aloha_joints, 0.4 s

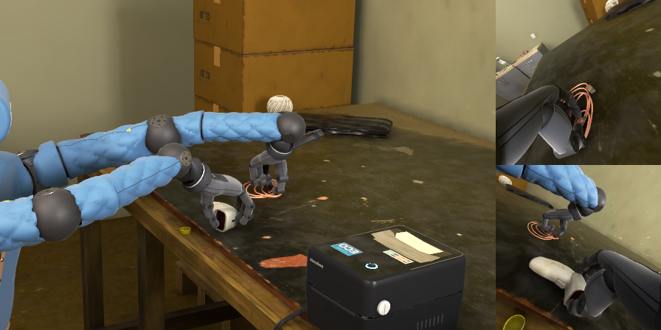R joints 122 -20 -89 52 -97 48 -141, 609 299 29, 3 28 -96, 71 67 22, 41, tips 15 19 123, 27 83 125, 6 70 124, -15 72 121. L joints -52 145 57 31 87 -115 132, 638 568 2, 7 7 -100, 82 -58 2, 2, tips 17 -33 107, 25 -59 109, 6 -44 75, -13 -40 67. Torso joints 129. Camera 1136 -1309 670, -27 92 -29, 96 29 2
[-0.903, 2.537, 0.988, 0.543, 1.512, -2.004, 2.298, 0.02, 0.017, -0.033, 0.107, 0.025, -0.059, 0.109, 0.006, -0.044, 0.075, -0.013, -0.040, 0.067, 2.127, -0.345, -1.545, 0.915, -1.698, 0.833, -2.466, 0.43, 0.015, 0.019, 0.123, 0.027, 0.083, 0.125, 0.006, 0.070, 0.124, -0.015, 0.072, 0.121, 0.129]

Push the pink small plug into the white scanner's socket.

[-0.890, 2.518, 0.990, 0.589, 1.515, -2.010, 2.324, 0.02, 0.017, -0.033, 0.107, 0.025, -0.060, 0.109, 0.006, -0.044, 0.075, -0.013, -0.040, 0.067, 2.128, -0.345, -1.545, 0.915, -1.698, 0.833, -2.466, 0.27, 0.020, 0.045, 0.116, 0.025, 0.061, 0.121, 0.006, 0.063, 0.122, -0.015, 0.069, 0.121, 0.130]
